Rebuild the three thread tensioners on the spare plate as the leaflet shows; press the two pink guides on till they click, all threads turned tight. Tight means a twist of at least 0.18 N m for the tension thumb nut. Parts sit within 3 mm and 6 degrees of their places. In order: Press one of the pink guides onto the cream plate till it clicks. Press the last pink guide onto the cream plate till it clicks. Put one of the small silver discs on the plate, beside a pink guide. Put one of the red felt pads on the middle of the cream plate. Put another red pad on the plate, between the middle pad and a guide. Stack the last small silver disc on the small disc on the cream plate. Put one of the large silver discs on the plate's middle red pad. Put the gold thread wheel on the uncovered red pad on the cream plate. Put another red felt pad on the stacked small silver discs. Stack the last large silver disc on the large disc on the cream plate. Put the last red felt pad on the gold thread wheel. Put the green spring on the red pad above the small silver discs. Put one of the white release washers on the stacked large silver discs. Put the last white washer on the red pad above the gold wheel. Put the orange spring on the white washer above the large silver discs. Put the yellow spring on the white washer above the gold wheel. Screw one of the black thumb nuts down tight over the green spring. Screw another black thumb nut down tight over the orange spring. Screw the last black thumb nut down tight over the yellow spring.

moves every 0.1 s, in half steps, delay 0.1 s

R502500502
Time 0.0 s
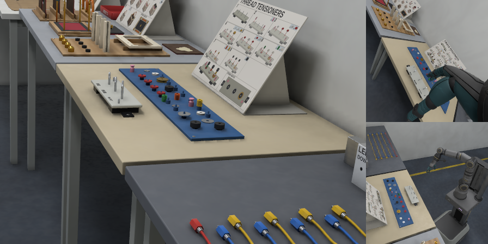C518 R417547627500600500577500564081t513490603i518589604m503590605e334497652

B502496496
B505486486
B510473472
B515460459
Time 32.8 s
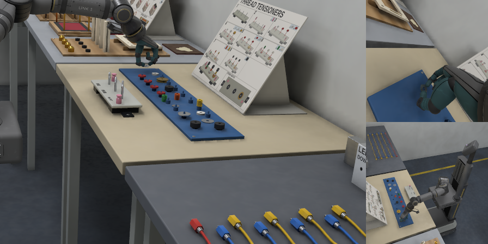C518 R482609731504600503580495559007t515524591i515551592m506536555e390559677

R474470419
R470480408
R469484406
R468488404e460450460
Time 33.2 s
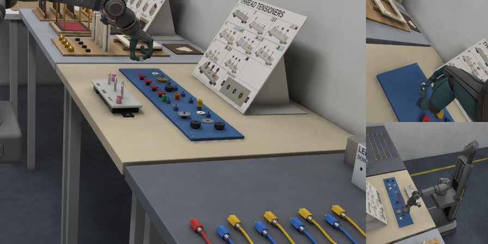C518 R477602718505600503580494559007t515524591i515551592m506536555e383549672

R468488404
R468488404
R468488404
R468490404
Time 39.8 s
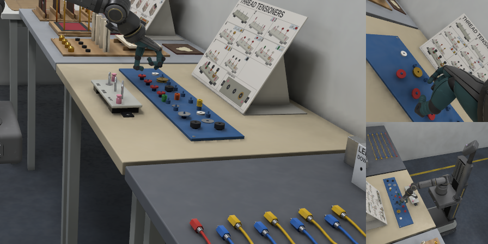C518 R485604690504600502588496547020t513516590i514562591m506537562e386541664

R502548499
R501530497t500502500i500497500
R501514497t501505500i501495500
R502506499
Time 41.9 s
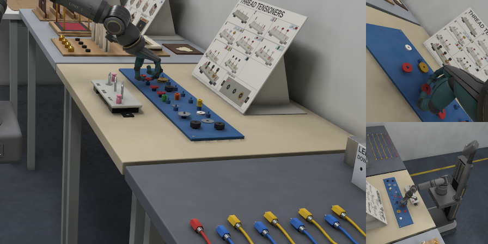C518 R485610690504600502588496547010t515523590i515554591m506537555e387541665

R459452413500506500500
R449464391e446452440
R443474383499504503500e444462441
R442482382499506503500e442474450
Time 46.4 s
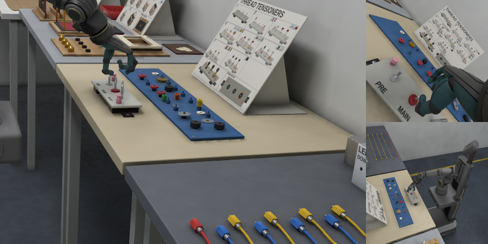C518 R468597654504600502590496543020t513517591i514562592m505537561e369529648

R592496586502488499500e591502504
R590506587501488497500e587520528
R573520571501490497500
R551532549502492499500
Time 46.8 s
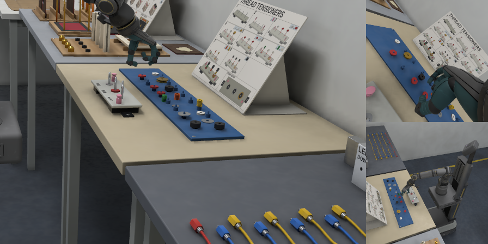C518 R483595669503600501587497550020t513516591i514562592m506536562e385530650

R526532525502494499500
R512524510
R504512503
hold
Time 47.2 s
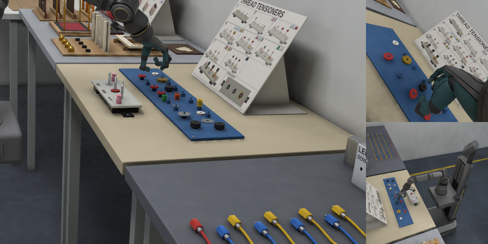C518 R490600675503600502585497553020t513516591i514562592m506536562e392534654

hold
hold
R502510499500496500500
R502522499500490500500
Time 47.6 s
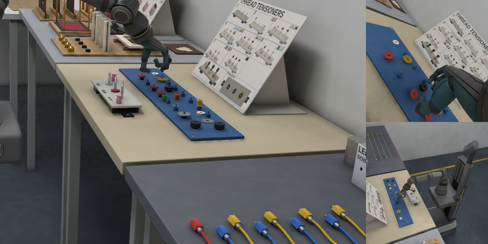C518 R490601675503600502585496553020t513516591i514562592m506536562e392534654

R502534499500486500500
R502540499502486499500
R502542499
R502540499500496500500
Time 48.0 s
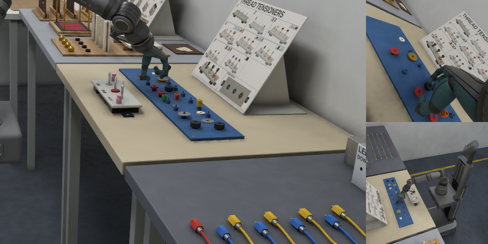C518 R490607676503600503580496560020t513516591i514562592m506536562e395535654

R502530499
R502520499t501503500i500497500
R502510499t501505500i500495500
Ri501495500
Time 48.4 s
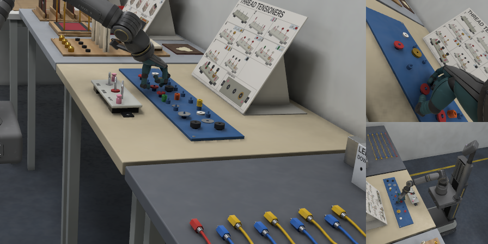C518 R490612676503600502579496561018t514518591i514561592m506536562e398536655

R502502499i501495500
Rt500502500i500495500
Rt500502500i500495500
Rt500502500
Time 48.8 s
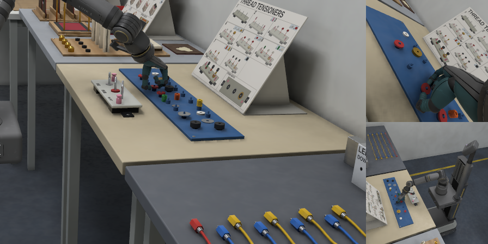C518 R490613676503600502579496561011t514522591i514555592m506536562e398536655

Rt500500499i500498499
Rt500502499i501497498m500500498
Rm500500497
Rt501504499i501495499
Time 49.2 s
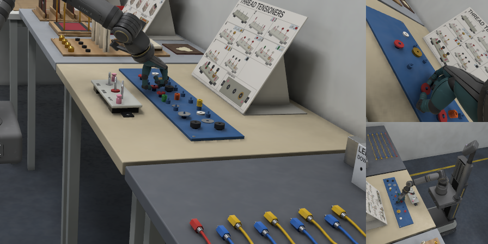C518 R490613676503600502579496561010t514522590i515553592m506536561e398536655

Rm500500497
R500498500i500495498
R500492500m500500497
R499484498
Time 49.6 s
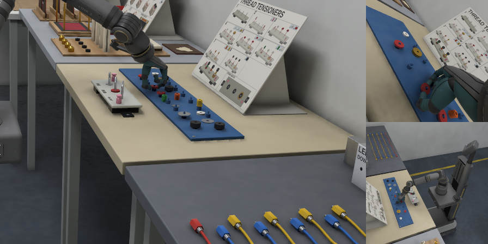C518 R490613676503600502579496561009t515523591i515553592m506536557e398536655

R499466494500502500500
R495452485500504500500m500501498
R482444460500508500500
R471446432500512500500
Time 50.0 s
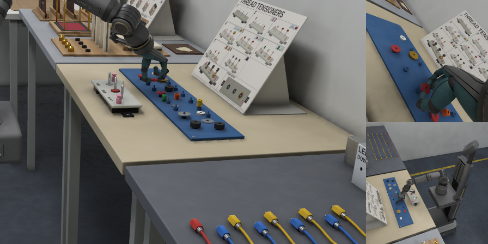C518 R490606674503600502580496559010t515523591i515553592m506537555e396535654

R461458412500512500500
R457470403500512500500
R455480400501512502500
R455484400499512503500
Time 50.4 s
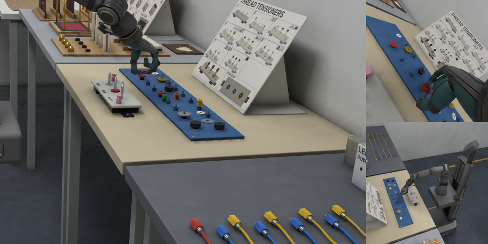C518 R482599659504600502585495553010t515523591i515553592m506537554e387527643

R454486398499512503500e454494492
R456486401498512501500e456504519
R463490416500510500500e468508525
R471496436500508500500e479506517
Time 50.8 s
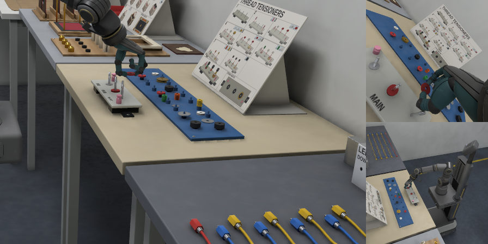C518 R474596641504600502589495546010t515523591i515553592m506537554e379525638

R482504460
R492508479498504501500
R498508492
hold
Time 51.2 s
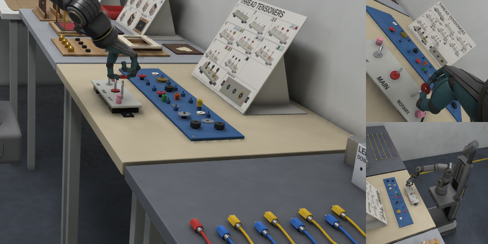C518 R471597634504600502590495543010t515523591i515553592m506537554e376526640

hold
hold
R502502499
R504508498
R504514498
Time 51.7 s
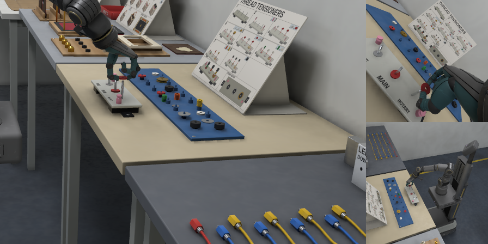C518 R471597634504600502590496543010t515523591i515553592m506537554e376526640

R502520499t499503498i501495498
R500524500
R500530500
R502532499
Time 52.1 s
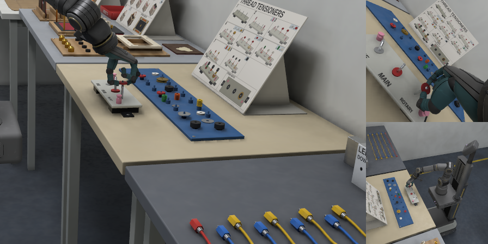C518 R471601633504600502590496543010t515523591i515553592m506537554e377525638

R502534499
R502534499
R502530499
R502520499
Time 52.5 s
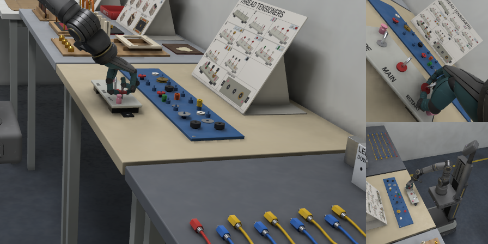C518 R471608633504600502590496543009t514523590i515553592m506537554e380524633

R502512499
hold
hold
hold
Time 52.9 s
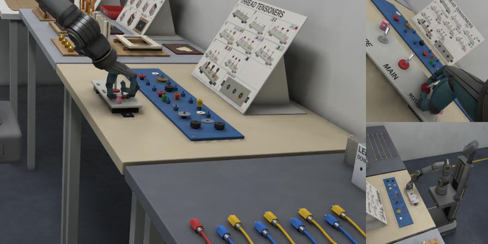C518 R471610633504600502590496543009t514523590i515553592m506537554e381523630

Rt500502499i501496498
Rt500501500i500499500
R500498500t500499500i500501500
Rt500498500
R502492499t500498500i500501500
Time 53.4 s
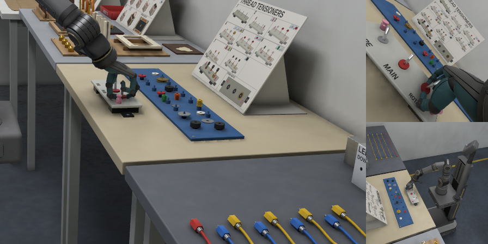C518 R471609633504600502590496543011t515522591i515555592m506537554e381523630

R502484499t500497500i500502500e495504521
R500466500t499494500i499507499m500500501
R502450499t499498499i499503499m500499504
R512428501500502500500t499499500i499503500m500499506
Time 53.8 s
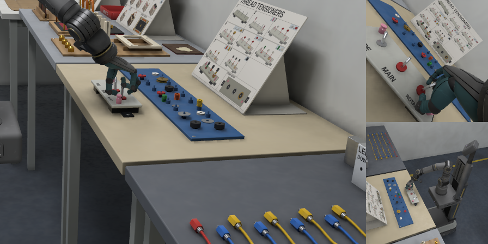C518 R471606633504600502590496543018t514518591i514559592m506537555e380524634

R527420505501506502500t500501500i500501500m500500505
R557442512501510502500m500500504e524500499
R582474518501512502500e556494464
R594492518500512500500e569496459
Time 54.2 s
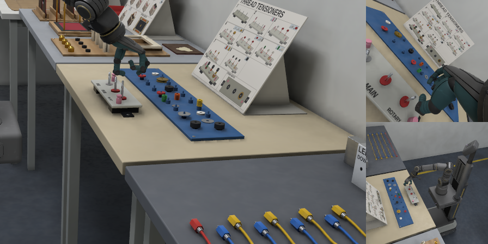C518 R477594635503600501592497539018t514518591i514560592m506537561e379525639

R590494520500512496500e567508500
R586502520500512496500e569524544
R588522521501514497500
R588540519502514499500
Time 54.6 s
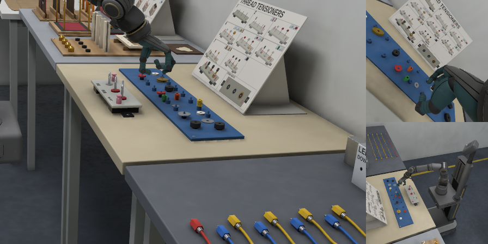C518 R493593639504600501595496532018t514518590i514561592m506536562e392526638

R567548514502512499500
R540548509501508497500
R517536503501506497500
R507522501
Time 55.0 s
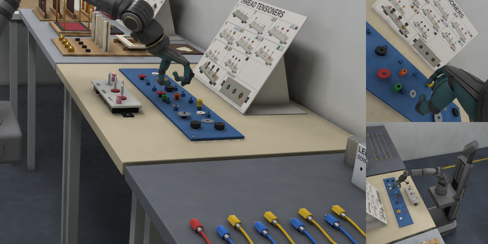C518 R504601641504600501597496526018t514518590i514561592m506536562e404534647

R502510499
hold
hold
hold
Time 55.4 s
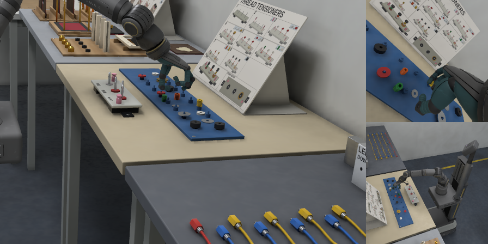C518 R505604641504600501597495524018t514518590i514561592m506536562e405535647

R502514499
R504528498
R504546498
R504554498
R502544499e515516513
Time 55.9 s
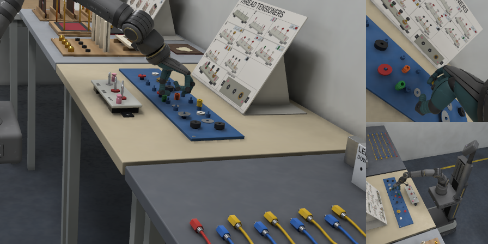C518 R505608641504600501597495525018t514518590i514561592m506536562e407536648

R503530501t500503500i500497500e510516515
R501514502t501505500i501495500
Ri501495500
Ri500495500
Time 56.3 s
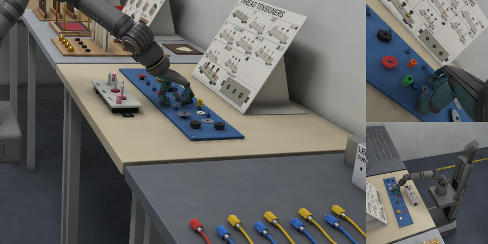C518 R506614641505600501597495524014t514520590i514558592m506536562e409539650

Ri500495500
Rt500502500i500495500
Rt500503500i501495500
Rt500503500
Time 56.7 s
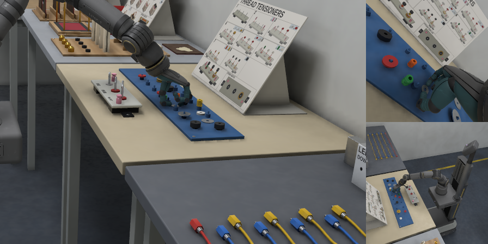C518 R505614641505600501597495524008t514523590i515552592m506536562e409539650

Rt500501500i500498499
Rt500503499i500496498m500500498
Rm500500497
Ri501496498
Rm500500497
R502498499
R500490500
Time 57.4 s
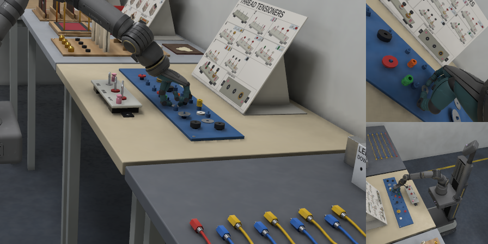C518 R505614641505600501597495524007t515524590i515552592m506537559e409539650

R498476501m500500497
R493464504
R480454510
R463452520
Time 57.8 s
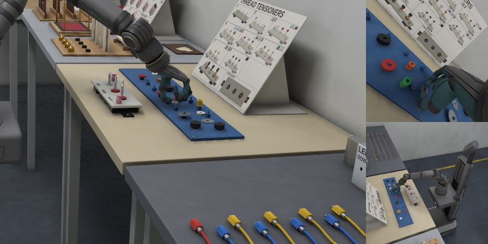C518 R505611642505600501597495524008t515524591i515552592m506537555e407538650

R442456531
R426468541
R416478546
R412484548
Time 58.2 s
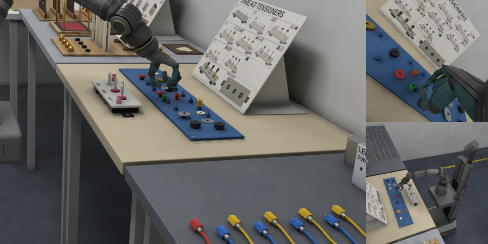C518 R496603647505600501597495524007t515524591i515552592m506537555e396532649

R412484548e406492508
R412486548
R412484548
R414486547
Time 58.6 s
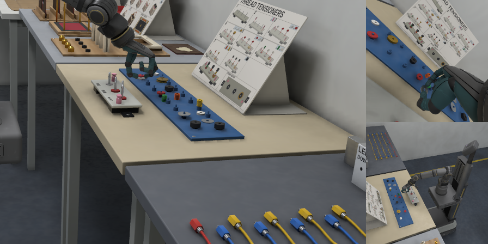C518 R477600657505600501597495524007t515524591i515552592m506537555e374530650

R421488543
R432492538
R447498528e439532521
R462504519
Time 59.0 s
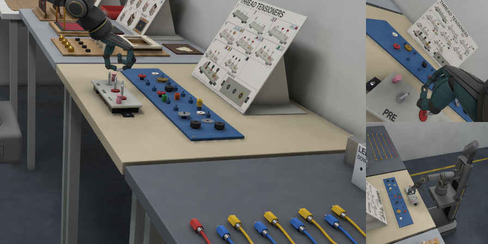C518 R464598664505600501597495524007t515524591i515552592m506537555e361534653

R478508511
R491510504
hold
hold
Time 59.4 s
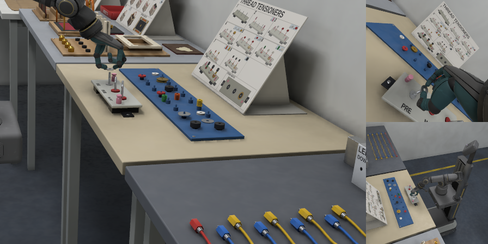C518 R459599666505600501597495524007t515524591i515552592m506537555e356538655

hold
R500504500
R500508500
R500514500
R502518499
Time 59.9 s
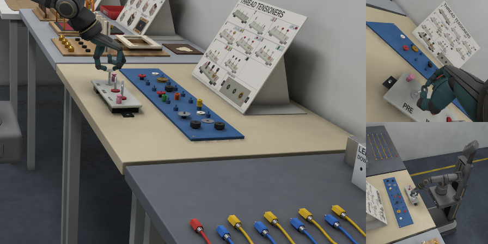C518 R459600667505600501597495524007t515524591i515552592m506537555e356538655

R502526499
R502530499
R502534499
R502532499
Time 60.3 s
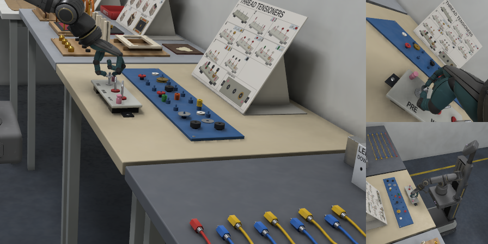C518 R459605667505600501597495524007t515524591i515552592m506537555e358536654

R502524499
hold
R502504499t500501498i500498499m500501500
Rm500501501
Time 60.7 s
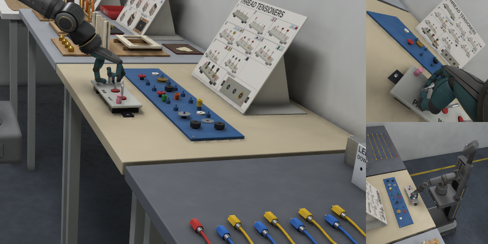C518 R459609667505600501597495524007t515524591i515552592m506537555e360535653

hold
Rm500500501
Rt500501500m500500501
Ri500498499
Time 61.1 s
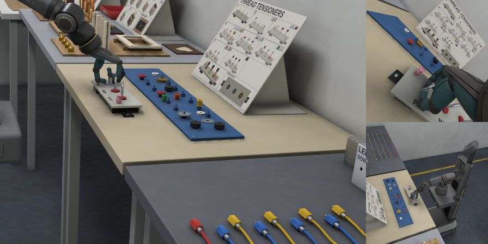C518 R459609667505600501597495524008t515524590i515552592m506537555e360534653

R502498499500502500500t500500499i500499500
Rt500499499i500501500m500500499
Rt500498500i500502500
R502498499500498500500t500497501i500503500
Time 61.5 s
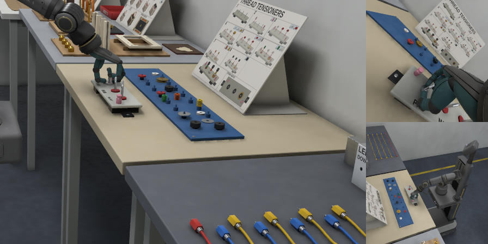C518 R459609667505600501597495524008t515524589i515552592m506537556e359535653

R502492499i500503500
R502482499t499496500i499504500
R500464500t499499500e482516513
R504448496e481518516
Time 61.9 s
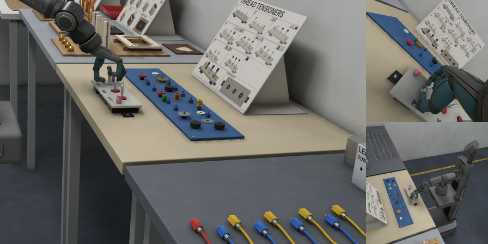C518 R459608667505600502597495524014t515520590i515556592m506537555e359535653

R527446473500502500500t499495500i499508499m500500504
R555454448501504502500t499493500i499509499m500500505
R577472426499506503500m500500505
R586486417498506501500m500500504e592462470
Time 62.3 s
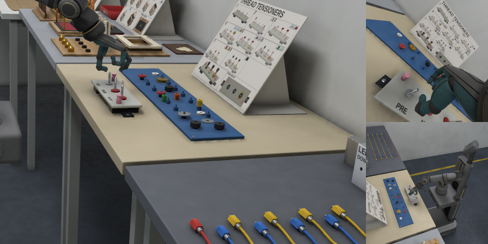C518 R463599663505600501597495523022t513516590i513563591m506537558e360535654

R587496415500506500500e596466459
R589500414500506500500e597470452
R589500414e596478451
R590500416499506498500e595490458
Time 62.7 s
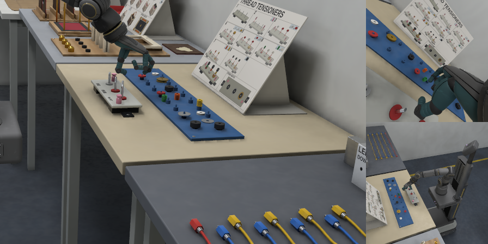C518 R479597648503600501598497520026t513513590i513566591m506537562e378529647

R590498416499506498500e591506473
R590498416499506498500e593520490
R590502416500506500500
R587506419
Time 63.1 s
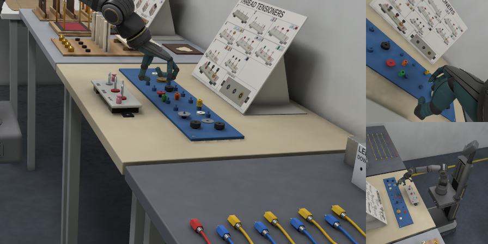C518 R495597632503600500599497517026t513513590i513567591m506537562e395529642

R573514431500504500500
R555518448
R532520471e540528505
R515518486502502499500e523520511
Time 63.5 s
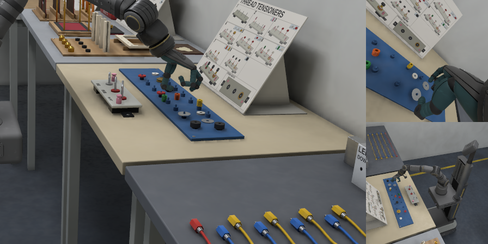C518 R509598619503600500599497514026t513513590i513567591m506537562e411536641

hold
hold
hold
R501514502
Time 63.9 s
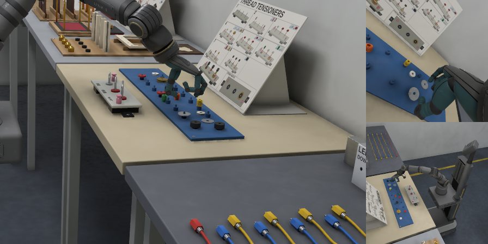C518 R510601617503600501599497513026t513513590i513567591m506537562e414538643

R501530502
R501548502e512514510
R501556502e517522516
R501546502e516522519
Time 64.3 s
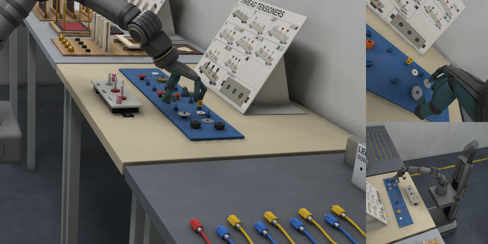C518 R511605617503600501599497513026t513513590i513567591m506537562e415539643

R500530500t500502500i500497500e512518514
R502514499t501504500i501495500
hold
R502502499i501495500
